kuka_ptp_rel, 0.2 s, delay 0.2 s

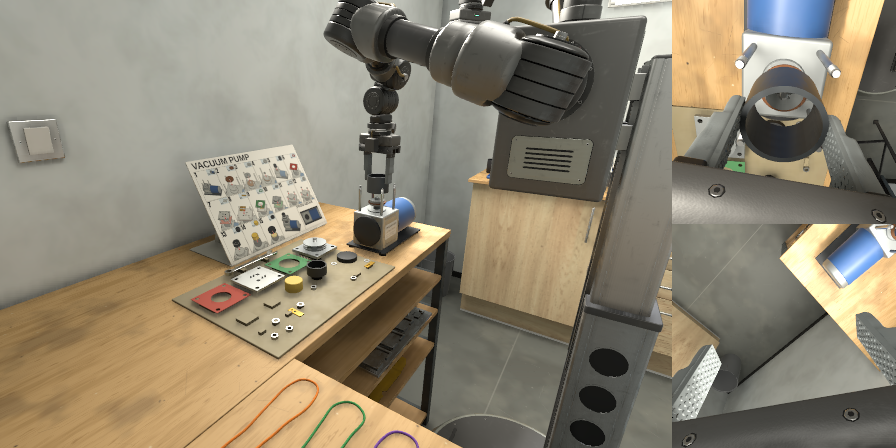R joints 170 37 -125 119 -83 60 -173, 338 -304 531, 0 1 -100, 53 85 1, 110. L joints 109 -8 -110 90 -68 19 -91, 475 -48 209, 0 0 -100, -99 16 0, 61. Torso joints 820. Base. Camera -8 886 444, 53 -78 -34, -83 -56 0

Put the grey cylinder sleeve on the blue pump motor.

R: PTP_REL {A1 -0.03, A2 -0.16, A3 0.16, A4 0.00, A5 0.09, A6 0.09, A7 0.23}
L: PTP_REL {A1 -0.16, A2 0.12, A3 -0.04, A4 0.16, A5 0.09, A6 -0.23, A7 0.04}
L: GRIP(55.4)
